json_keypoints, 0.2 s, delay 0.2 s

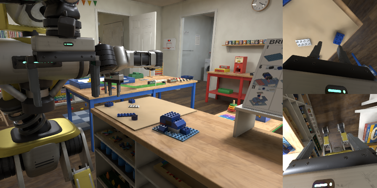R 278 19 1049, 0 0 -100, 0 -100 0, 110. L -273 458 885, 1 0 -100, -93 -37 -1, 51. Base. Camera 676 -103 1144, -75 61 -23, 63 78 1
{"right": {"points": [278.3, 19.3, 1168.8, 278.2, 84.5, 1048.9, 278.2, -45.5, 1048.7]}, "left": {"points": [-273.6, 458.2, 1005.1, -305.4, 444.7, 884.9, -240.0, 471.1, 885.3]}, "base": [0.0, 0.0, 0.000]}

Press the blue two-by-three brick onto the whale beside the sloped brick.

{"right": {"points": [278.4, 19.5, 1168.6, 278.4, 84.5, 1048.7, 278.4, -45.5, 1048.6]}, "left": {"points": [-300.2, 443.1, 970.4, -334.0, 433.0, 850.4, -266.5, 453.4, 850.4]}, "base": [-0.2, 0.0, 0.000]}
